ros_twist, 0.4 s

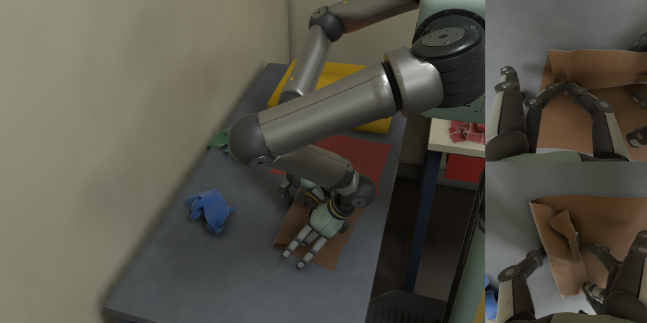R 377 33 20, -1 6 -100, -100 8 1, 62, tips 0 -39 145, 23 102 129, 0 41 147, -23 102 129. L 342 156 23, 56 0 -83, -5 -100 -4, 0, tips 0 10 145, 23 -84 143, 0 -6 147, -23 -78 145. Base. Camera 96 1051 998, 32 -72 -61, -93 -35 -7

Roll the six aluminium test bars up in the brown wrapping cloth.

right_twist: {linear: {x: 0.003, y: 0.001, z: 0.003}, angular: {x: 0.00, y: 0.00, z: 0.00}}
right_gripper: {position: 0.073}
right_thumb: {thumb_x: 0.000, thumb_y: -0.017, thumb_z: 0.000}
right_index: {index_x: 0.000, index_y: 0.000, index_z: 0.000}
right_middle: {middle_x: 0.000, middle_y: 0.006, middle_z: 0.000}
right_ring: {ring_x: 0.000, ring_y: 0.000, ring_z: 0.000}
left_twist: {linear: {x: -0.002, y: 0.012, z: 0.009}, angular: {x: -0.02, y: 0.09, z: 0.00}}
left_gripper: {position: 0.000}
left_thumb: {thumb_x: 0.000, thumb_y: 0.055, thumb_z: 0.022}
left_index: {index_x: 0.000, index_y: -0.025, index_z: -0.016}
left_middle: {middle_x: 0.000, middle_y: -0.075, middle_z: 0.042}
left_ring: {ring_x: 0.000, ring_y: -0.020, ring_z: -0.010}
cmd_vel: {linear: {x: 0.000, y: 0.000}, angular: {z: 0.000}}
